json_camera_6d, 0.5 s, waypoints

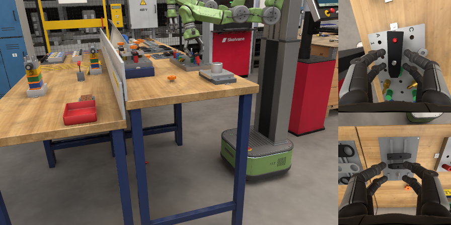R 23 -626 2005, 4 93 37, 28 34 -90, 36, tips 19 -26 146, 18 26 147, -18 26 147, -18 -26 146. L 156 -349 1579, 21 96 19, -98 22 -2, 40, tips 19 28 147, 18 -28 147, -18 -28 147, -18 28 147. Base. Camera 1225, -4 -93 -37
{"right": {"position": [0.023, -0.626, 2.005], "rotation": [0.960, -0.138, 0.242, 0.275, 0.342, -0.898], "gripper": 0.036, "thumb": [0.019, -0.026, 0.146], "index": [0.018, 0.026, 0.147], "middle": [-0.018, 0.026, 0.147], "ring": [-0.018, -0.026, 0.146]}, "left": {"position": [0.156, -0.349, 1.579], "rotation": [0.063, 0.182, -0.981, -0.975, 0.221, -0.022], "gripper": 0.040, "thumb": [0.019, 0.028, 0.147], "index": [0.018, -0.028, 0.147], "middle": [-0.018, -0.028, 0.147], "ring": [-0.018, 0.028, 0.147]}, "base": [0.000, 0.000, 0.000]}

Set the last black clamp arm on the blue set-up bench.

{"right": {"position": [0.023, -0.626, 2.005], "rotation": [0.960, -0.138, 0.242, 0.275, 0.341, -0.899], "gripper": 0.036, "thumb": [0.019, -0.026, 0.146], "index": [0.018, 0.026, 0.146], "middle": [-0.018, 0.026, 0.147], "ring": [-0.018, -0.026, 0.146]}, "left": {"position": [0.156, -0.349, 1.579], "rotation": [0.063, 0.182, -0.981, -0.975, 0.221, -0.021], "gripper": 0.010, "thumb": [0.019, 0.007, 0.141], "index": [0.018, -0.001, 0.139], "middle": [-0.018, -0.002, 0.139], "ring": [-0.018, 0.002, 0.139]}, "base": [0.000, 0.000, -0.001]}
